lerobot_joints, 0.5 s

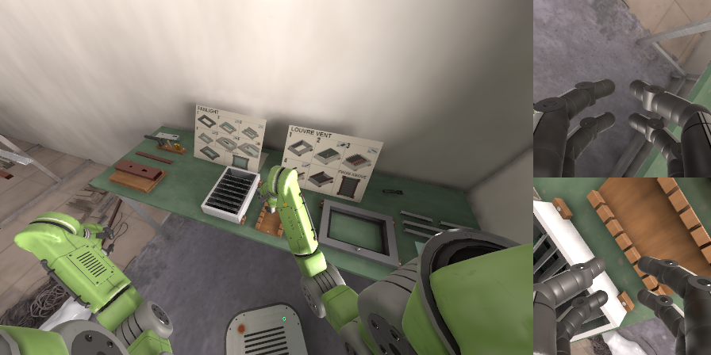R joints -14 -11 41 98 130 135 -61, 511 -90 129, 37 10 -92, -83 -40 -38, 29, tips 19 -23 147, 18 23 147, -18 23 147, -18 -23 146. L joints 41 -16 57 81 138 123 -75, 439 502 129, 30 25 -92, 94 11 34, 13, tips 18 14 147, 18 -14 147, -18 -14 146, -18 15 146. Torso joints 755. Base. Camera 109 -13 748, 64 -12 -76, -18 -98 0
{"right_j1.pos": -13.7, "right_j2.pos": -10.7, "right_j3.pos": 41.1, "right_j4.pos": 98.3, "right_j5.pos": 130.3, "right_j6.pos": 134.6, "right_j7.pos": -61.1, "right_grip.pos": 23, "right_thumb_x.pos": 18.6, "right_thumb_y.pos": -22.7, "right_thumb_z.pos": 146.8, "right_index_x.pos": 18.4, "right_index_y.pos": 22.6, "right_index_z.pos": 146.9, "right_middle_x.pos": -18.4, "right_middle_y.pos": 22.7, "right_middle_z.pos": 146.7, "right_ring_x.pos": -18.4, "right_ring_y.pos": -22.9, "right_ring_z.pos": 146.4, "left_j1.pos": 40.6, "left_j2.pos": -15.7, "left_j3.pos": 57.5, "left_j4.pos": 80.8, "left_j5.pos": 137.6, "left_j6.pos": 123.4, "left_j7.pos": -74.8, "left_grip.pos": 10, "left_thumb_x.pos": 18.5, "left_thumb_y.pos": 14.0, "left_thumb_z.pos": 146.6, "left_index_x.pos": 18.4, "left_index_y.pos": -14.5, "left_index_z.pos": 146.9, "left_middle_x.pos": -18.4, "left_middle_y.pos": -14.3, "left_middle_z.pos": 146.4, "left_ring_x.pos": -18.4, "left_ring_y.pos": 14.7, "left_ring_z.pos": 146.3, "t1.pos": 754.5, "forward.pos": 0.0, "left.pos": 0.0, "turn_left.pos": 0.0}

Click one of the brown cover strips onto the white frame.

{"right_j1.pos": -3.8, "right_j2.pos": -15.5, "right_j3.pos": 52.7, "right_j4.pos": 88.1, "right_j5.pos": 124.4, "right_j6.pos": 144.2, "right_j7.pos": -96.7, "right_grip.pos": 23, "right_thumb_x.pos": 18.6, "right_thumb_y.pos": -22.4, "right_thumb_z.pos": 146.8, "right_index_x.pos": 18.4, "right_index_y.pos": 22.3, "right_index_z.pos": 146.9, "right_middle_x.pos": -18.4, "right_middle_y.pos": 22.3, "right_middle_z.pos": 146.7, "right_ring_x.pos": -18.4, "right_ring_y.pos": -22.9, "right_ring_z.pos": 146.3, "left_j1.pos": 40.6, "left_j2.pos": -15.7, "left_j3.pos": 57.5, "left_j4.pos": 80.8, "left_j5.pos": 137.6, "left_j6.pos": 123.3, "left_j7.pos": -74.7, "left_grip.pos": 9, "left_thumb_x.pos": 18.4, "left_thumb_y.pos": 14.1, "left_thumb_z.pos": 146.2, "left_index_x.pos": 18.4, "left_index_y.pos": -14.1, "left_index_z.pos": 146.5, "left_middle_x.pos": -18.4, "left_middle_y.pos": -14.3, "left_middle_z.pos": 146.4, "left_ring_x.pos": -18.4, "left_ring_y.pos": 14.8, "left_ring_z.pos": 146.2, "t1.pos": 754.5, "forward.pos": -0.1, "left.pos": 0.0, "turn_left.pos": 0.0}
